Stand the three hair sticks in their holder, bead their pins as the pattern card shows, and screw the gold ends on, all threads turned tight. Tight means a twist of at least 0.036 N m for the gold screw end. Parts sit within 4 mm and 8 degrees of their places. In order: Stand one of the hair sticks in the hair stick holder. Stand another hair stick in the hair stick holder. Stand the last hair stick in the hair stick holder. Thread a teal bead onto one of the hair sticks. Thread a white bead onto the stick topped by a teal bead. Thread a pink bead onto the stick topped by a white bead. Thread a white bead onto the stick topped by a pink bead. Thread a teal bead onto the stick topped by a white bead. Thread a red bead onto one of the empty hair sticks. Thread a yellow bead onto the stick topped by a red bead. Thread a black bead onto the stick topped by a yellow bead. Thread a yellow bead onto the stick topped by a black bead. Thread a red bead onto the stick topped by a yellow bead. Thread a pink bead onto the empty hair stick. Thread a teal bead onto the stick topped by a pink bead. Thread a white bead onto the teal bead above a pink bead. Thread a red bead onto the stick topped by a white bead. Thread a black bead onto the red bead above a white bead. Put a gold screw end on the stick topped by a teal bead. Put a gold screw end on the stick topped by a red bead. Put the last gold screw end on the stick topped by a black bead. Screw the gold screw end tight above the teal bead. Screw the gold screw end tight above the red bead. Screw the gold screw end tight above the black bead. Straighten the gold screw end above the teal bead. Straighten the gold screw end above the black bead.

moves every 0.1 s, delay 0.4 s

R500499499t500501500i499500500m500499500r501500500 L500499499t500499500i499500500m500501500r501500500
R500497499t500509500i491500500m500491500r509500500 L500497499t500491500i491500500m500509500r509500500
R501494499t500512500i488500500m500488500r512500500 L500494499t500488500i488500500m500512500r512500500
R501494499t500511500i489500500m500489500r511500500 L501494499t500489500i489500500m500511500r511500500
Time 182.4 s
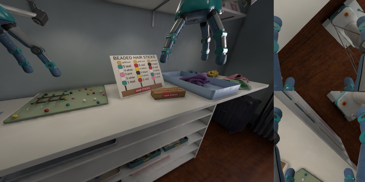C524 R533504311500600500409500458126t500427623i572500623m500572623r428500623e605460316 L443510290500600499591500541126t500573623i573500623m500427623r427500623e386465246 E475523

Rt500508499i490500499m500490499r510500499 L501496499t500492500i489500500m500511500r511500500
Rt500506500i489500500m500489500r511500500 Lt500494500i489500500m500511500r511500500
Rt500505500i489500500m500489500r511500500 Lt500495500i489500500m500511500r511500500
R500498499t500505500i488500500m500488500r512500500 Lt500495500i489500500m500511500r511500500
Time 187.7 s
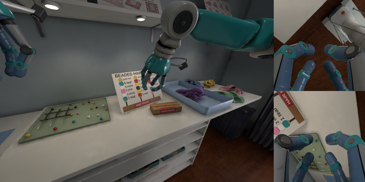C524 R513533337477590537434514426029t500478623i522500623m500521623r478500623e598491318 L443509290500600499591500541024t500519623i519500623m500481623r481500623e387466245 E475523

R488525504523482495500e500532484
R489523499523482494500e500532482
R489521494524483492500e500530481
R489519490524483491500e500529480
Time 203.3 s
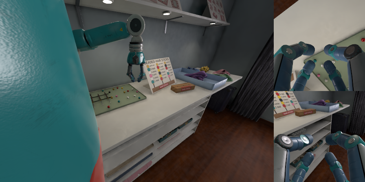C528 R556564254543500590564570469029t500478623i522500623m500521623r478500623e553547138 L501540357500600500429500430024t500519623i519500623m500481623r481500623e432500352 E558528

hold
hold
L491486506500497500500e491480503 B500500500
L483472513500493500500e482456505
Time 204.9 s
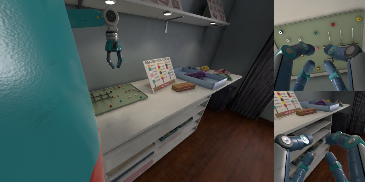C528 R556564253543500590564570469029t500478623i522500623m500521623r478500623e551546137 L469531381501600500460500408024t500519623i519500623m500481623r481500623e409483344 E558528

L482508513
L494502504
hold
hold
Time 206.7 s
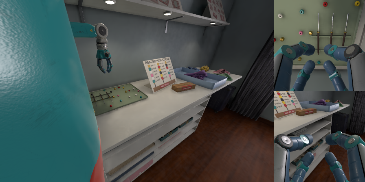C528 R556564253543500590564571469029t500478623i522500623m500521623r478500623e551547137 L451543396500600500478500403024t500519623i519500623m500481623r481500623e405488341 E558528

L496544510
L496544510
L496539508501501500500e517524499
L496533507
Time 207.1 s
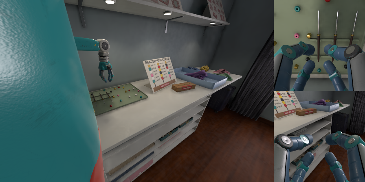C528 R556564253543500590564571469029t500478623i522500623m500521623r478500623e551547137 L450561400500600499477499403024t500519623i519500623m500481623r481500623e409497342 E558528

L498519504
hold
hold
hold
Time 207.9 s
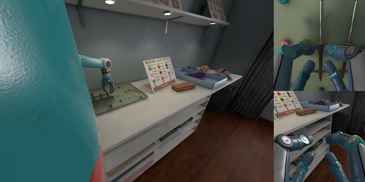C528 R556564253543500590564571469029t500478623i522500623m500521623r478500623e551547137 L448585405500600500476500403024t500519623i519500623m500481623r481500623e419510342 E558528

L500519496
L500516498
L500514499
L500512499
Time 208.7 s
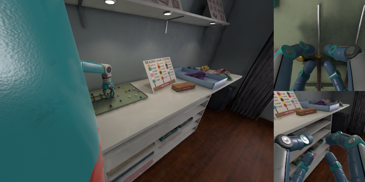C528 R556564253543500590564571469029t500478623i522500623m500521623r478500623e551547137 L448595403500600500476500403024t500519623i519500623m500481623r481500623e422514341 E558528

Lt500496500i497500500m500504500r503500500
Lt500495500i496500500m500505500r504500500
Lt500495500m500505500
Lt500495500i496500500m500505500r504500500
Lt500495500i496500500m500505500r504500500
Lt500495500i496500500m500505500r504500500
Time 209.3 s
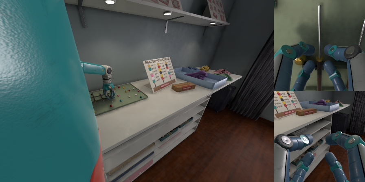C528 R556564253543500590564571469029t500478623i522500623m500521623r478500623e551547137 L448596404500600500476500403023t500518623i518500623m500482623r482500623e423515341 E558528

Lt500495500i495500500m500501499r499500500
Lt500495500i495500500m500500499r499500500
Lt500500499i495500500
Lt500501499i495500500
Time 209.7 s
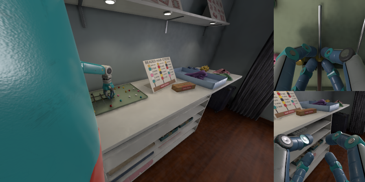C528 R556564253543500590564571469029t500478623i522500623m500521623r478500623e551547137 L448596404500600500476500403011t500511623i514500623m500487624r486500623e423515341 E558528

Lt500496498i496500498m500506498r505500498
Lt500492497i493500495m500510496r509500496
Lm500509496
L500497500t500493497i492500495m500509496
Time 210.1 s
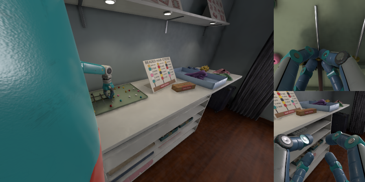C528 R556564253543500590564571469029t500478623i522500623m500521623r478500623e551547137 L448596404500600500476500403007t500508624i509500623m500487624r486500623e423515341 E558528

L500493500t500493496i490500494m500510495r507500496
L500481500t500492495i489500493m500511494r508500496
L500469500t500491495m500512493r511500494
L499459500500499500500i488500493m500513493e483483500
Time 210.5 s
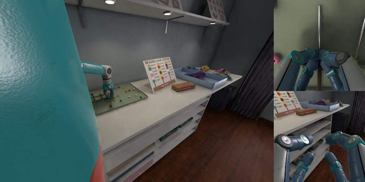C528 R556564253543500590564571469029t500478623i522500623m500521623r478500623e551547137 L448596404500600500476500403003t500506623i507500623m500489623r489500622e423515341 E558528

L500454499500497500500
L501450500500495500500
L504450499499494500500t500490494i487500492m500514492r512500493
L513454496499494500500t500489493i485500491m500515491r514500492
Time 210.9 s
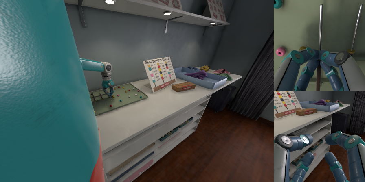C528 R556564253543500590564571469029t500478623i522500623m500521623r478500623e551547137 L448589404500600500477500403003t500506623i507500622m500490623r489500622e419511342 E558528

L524460494500494500500t500491495i488500493m500513493r511500494e500487505
L535469492500494500500e509495507
L542477491500494500500e516500509
L545481490500494500500
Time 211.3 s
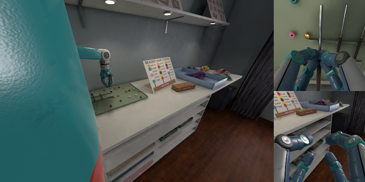C528 R556564253543500590564571469029t500478623i522500623m500521623r478500623e551547137 L449569404500600500483500401003t500506623i507500622m500490623r489500622e413501343 E558528

L545484489499494499500
L545484489499494499500
L546483489500494500500
L546483489500494500500
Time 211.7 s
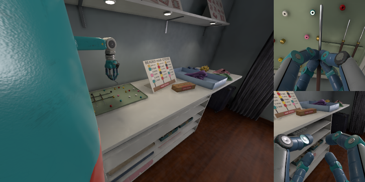C528 R556564253543500590564571469029t500478623i522500623m500521623r478500623e551547137 L463555400500600500492500400003t500506623i507500622m500490623r489500622e416498346 E558528

L545484489500494500500e533507509
L541485491500495500500e531504508
L535487492500496499500e525495508
L521491495e513493505
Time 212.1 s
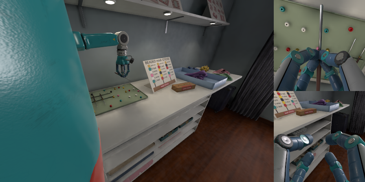C528 R556564253543500590564571469029t500478623i522500623m500521623r478500623e551547137 L482549396500600500501500400003t500506623i507500622m500490623r489500622e426498350 E558528

hold
L499499499500500500500
hold
hold
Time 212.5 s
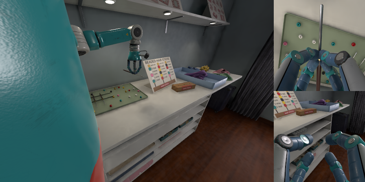C528 R556564253543500590564571469029t500478623i522500623m500521623r478500623e551547137 L500542392500600500508500400003t500506623i507500622m500490623r489500622e439499354 E558528

B505500499
B513500498
B522500496
B531500494
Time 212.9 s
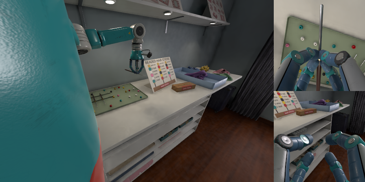C528 R556564253543500590564571469029t500478623i522500623m500521623r478500623e551547137 L502542391500600500509500400003t500506623i507500622m500490623r489500622e440498355 E558528

B540500492
B548499490
B554499489
B560499490
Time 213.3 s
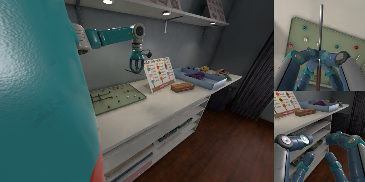C528 R556564253543500590564570469029t500478623i522500623m500521623r478500623e552547137 L502542391500600500509500400003t500506623i507500622m500490623r489500622e441498355 E558528

B564499491
B569498491
B570498491
B570498493
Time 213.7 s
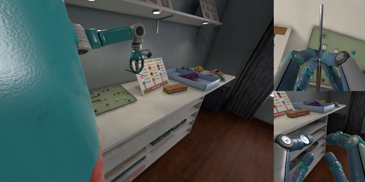C528 R556564253543500590564571469029t500478623i522500623m500521623r478500623e551547137 L502542391500600500509500400003t500506623i507500622m500490623r489500622e440498355 E558528

B569498494
B567498495
B564498497
B560498497
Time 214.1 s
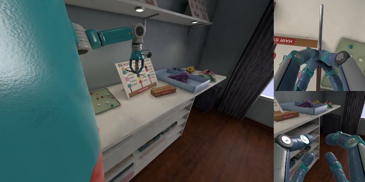C528 R556564253543500590564571469029t500478623i522500623m500521623r478500623e551547137 L502542391500600500509500400003t500506623i507500622m500490623r489500622e440498355 E558528

B553498498
B546497500
B538497504
B529497509
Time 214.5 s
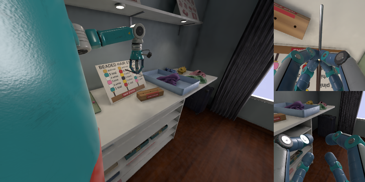C528 R556564253543500590564571469029t500478623i522500623m500521623r478500623e551546137 L502542391500600500509500400003t500506623i507500622m500490623r489500622e440498355 E558528

B520497512
B511497512
hold
hold
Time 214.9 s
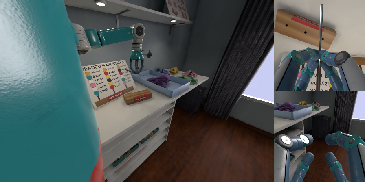C528 R556564253543500590564571469029t500478623i522500623m500521623r478500623e551546137 L502542391500600500509500400003t500506623i507500622m500490623r489500622e440498354 E558528

hold
hold
hold
hold
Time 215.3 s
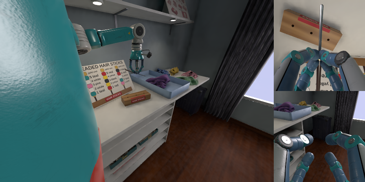C528 R556564253543500590564571469029t500478623i522500623m500521623r478500623e551546137 L502542391500600500509500400003t500506623i507500622m500490623r489500622e440498354 E558528

hold
hold
hold
L511505497499501494500 B500500500
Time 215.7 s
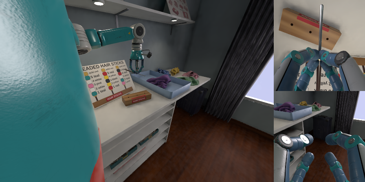C528 R556564253543500590564571469029t500478623i522500623m500521623r478500623e551546137 L502542391500600500509500400003t500506623i507500622m500490623r489500622e440498355 E558528

L524512494499501486500
L535517491498500479500
L542517489498500475500
L545515487497498472500t500490494i487500492m500514492r512500493
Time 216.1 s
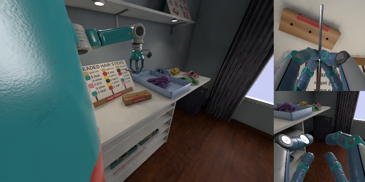C528 R556564253543500590564571469029t500478623i522500623m500521623r478500623e551546137 L502542391500600500509500400003t500506623i507500622m500490623r489500622e440498355 E558528

L546511487497496469500t500489493i485500490m500515490r514500492e502537481
L542505489496493469500t500487492i484500489m500517489r516500490e503538478
L538501491496491470500i483500489m500518489
L531497495496489471500
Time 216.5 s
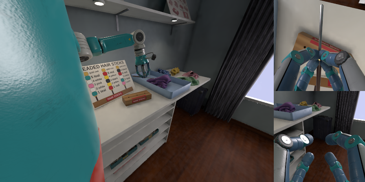C528 R556564253543500590564571469029t500478623i522500623m500521623r478500623e551547137 L517548388528596497508495400003t500506623i507500622m500490623r489500622e441506352 E558528

L524495499496487474500
L518493502495486475500t500489493i485500491m500515491r514500492
L513492505495485476500t500490494i487500492m500514492r512500493
L506492510495481476500t500491495i488500493m500513493r511500494
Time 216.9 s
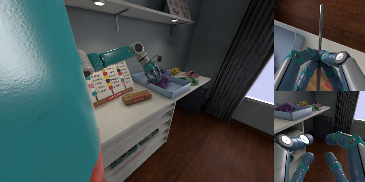C528 R556564253543500590564571469029t500478623i522500623m500521623r478500623e551547137 L536551383567574497513484402002t500506623i507500622m500490623r489500622e442522343 E558528

L501492514495479476500
L493495516495478478500t500490494i487500492m500514492r512500493e508525466
L487497518495477481500t500491495i488500493m500513493r511500494
L480500519496476483500t500489493i486500491m500514491r513500492
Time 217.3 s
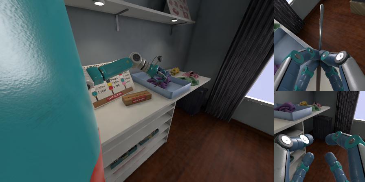C528 R556564253543500590564571469029t500478623i522500623m500521623r478500623e551547137 L545548384589545509524470408003t500506623i507500622m500490623r489500622e444533333 E558528

L474503519496475484500t500491495i488500493m500513493r511500494
L467507519495474485500t500489493i486500491m500515491r513500492
L463509518495473487500t500488493i485500490m500516490r515500491
L460512515496473489500t500487492i483500488m500518488r516500490
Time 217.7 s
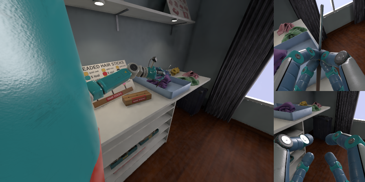C528 R556564253543500590564571469029t500478623i522500623m500521623r478500623e551547137 L543545392592517537540453421003t500506623i507500622m500490623r489500622e446543319 E558528

L460513511496475491500
L462513507497478494500
L468511504498482496500
L482507502498490498500
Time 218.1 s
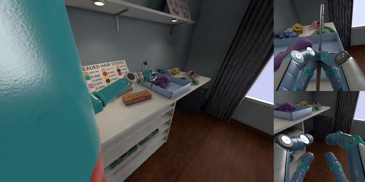C528 R556564253543500590564571469029t500478623i522500623m500521623r478500623e551547137 L529548401573502568555438444003t500506623i507500622m500490623r489500622e451550304 E558528

L494501501499496499500t500489493i486500491m500515491r514500492
Lt500491495i488500493m500513493r511500494
L500499500
hold
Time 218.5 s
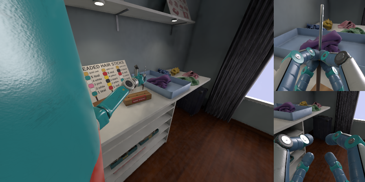C528 R556564253543500590564571469029t500478623i522500623m500521623r478500623e551547137 L512554405547500588563430466002t500506623i507500622m500490623r489500622e461553291 E558528

L502500500
L510506503502500497500
L518513505503500494500
L512517506501500495500
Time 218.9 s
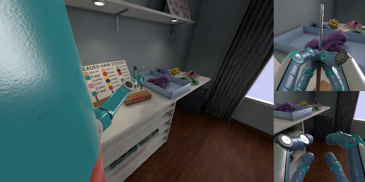C528 R556564253543500590564571469029t500478623i522500623m500521623r478500623e551547137 L511554405544500590563429469003t500506623i507500622m500490623r489500622e463553290 E558528

L506513505
L503508503
L502506503
L500506502
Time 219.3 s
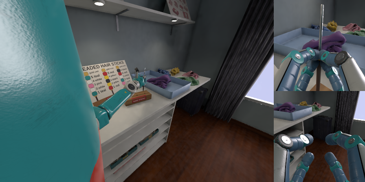C528 R556564253543500590564571469029t500478623i522500623m500521623r478500623e551547137 L515557406544496590560427467003t500506623i507500622m500490623r489500622e457552296 E558528

L499505500
L500503499
hold
hold
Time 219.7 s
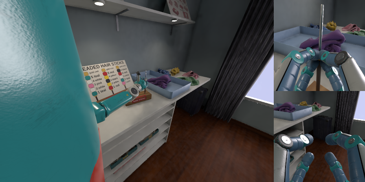C528 R556564253543500590564571469029t500478623i522500623m500521623r478500623e551547137 L517562408544495590559426467003t500506623i507500622m500490623r489500622e453551303 E558528

hold
L500509499
L500519500
L499520501
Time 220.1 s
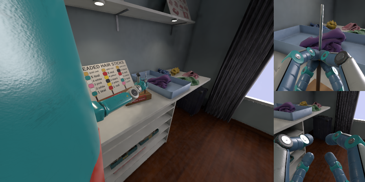C528 R556564253543500590564571469029t500478623i522500623m500521623r478500623e551547137 L517564408544495590559426467003t500506623i507500622m500490623r489500622e452550304 E558528

L500513500
L500506499
hold
hold
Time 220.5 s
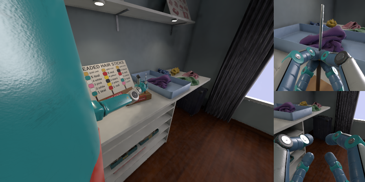C528 R556564253543500590564571469029t500478623i522500623m500521623r478500623e551547137 L517569408544495590559426467003t500506623i507500622m500490623r489500622e451549306 E558528

Lt500490494i488500492m500513492r512500493
Lt500495496i493500495m500508495r507500496
Lt500505499i503500499m500499498r499500499
Lt500512500i511500500m500492500r493500501
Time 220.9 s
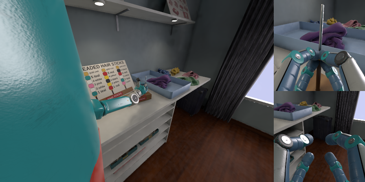C528 R556564253543500590564571469029t500478623i522500623m500521623r478500623e551547137 L517572408544495590559426467003t500506623i507500622m500490623r489500622e451549309 E558528

Lt500512501i511500502m500491501r492500502
Lt500508501i509500502m500492502r492500502
Lm500496501r496500501
Li502500500
L499498498
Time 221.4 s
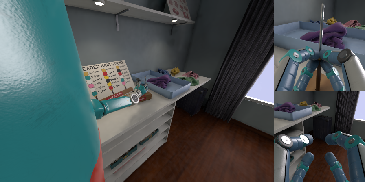C528 R556564253543500590564571469029t500478623i522500623m500521623r478500623e551547137 L517572408544495590559426467009t500511622i510500621m500488621r488500621e451549309 E558528

L493496486
L487493473
L483486466
L484481468
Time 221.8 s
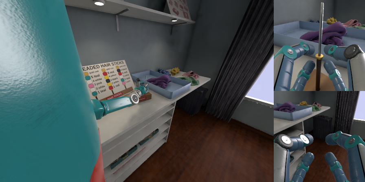C528 R556564253543500590564571469029t500478623i522500623m500521623r478500623e551547137 L517572408544495590559426467024t500519623i518500623m500481623r481500623e451549309 E558528

L490486480
L497494493
hold
hold
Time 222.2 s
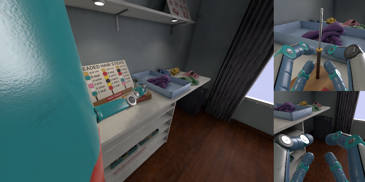C528 R556564253543500590564571469029t500478623i522500623m500521623r478500623e551547137 L513570399544496590559426467024t500519623i519500623m500481623r481500623e446552297 E558528

hold
L502497500501501501500
L507494501501504502500
L514490501501507504500
